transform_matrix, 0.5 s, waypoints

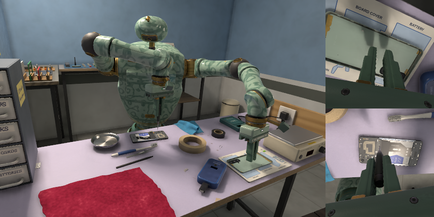R 526 24 126, 1 -1 -100, 53 -85 1, 11. L 711 348 34, 12 2 -99, 53 -85 4, 12. Base. Camera 1282 -34 419, -94 9 -34, 8 100 5
right matrix: 0.846 0.534 0.008 0.526 0.534 -0.845 -0.009 0.024 0.002 0.012 -1.000 0.126; gripper: 0.011
left matrix: 0.841 0.526 0.122 0.711 0.528 -0.849 0.024 0.348 0.116 0.045 -0.992 0.034; gripper: 0.012
base: 0.000 0.000 0.000

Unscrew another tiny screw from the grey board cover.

right matrix: 0.845 0.534 0.010 0.525 0.534 -0.846 -0.005 0.024 0.006 0.010 -1.000 0.126; gripper: 0.000
left matrix: 0.843 0.525 0.117 0.711 0.527 -0.849 0.015 0.348 0.107 0.049 -0.993 0.053
